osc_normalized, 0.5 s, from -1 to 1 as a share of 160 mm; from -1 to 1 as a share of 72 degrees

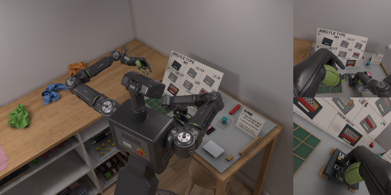R 424 60 54, -4 0 -100, 96 -28 -3, 5, tips 15 32 124, 15 61 126, 7 43 72, -10 41 64, -21 39 58. L 426 271 330, -11 -80 -59, -99 6 10, 5, tips 15 -32 124, 16 -62 126, 6 -43 74, -10 -40 66, -21 -39 60. Base. Camera -663 -673 1438, 55 50 -67, 59 -80 -11

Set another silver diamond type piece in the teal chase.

[0.000, 0.000, 0.000, 0.000, 0.000, 0.000, 0.88, 0.000, 0.000, 0.000, 0.000, 0.000, 0.000, 0.000, 0.000, 0.000, 0.000, 0.000, 0.000, 0.000, 0.000, 0.000, 0.614, -0.068, 0.006, -0.555, 0.287, 0.310, 0.90, 0.000, 0.000, 0.000, 0.000, 0.000, 0.000, 0.000, 0.000, 0.000, 0.000, 0.000, 0.000, 0.000, 0.000, 0.000, 0.000, 0.000, 0.000]
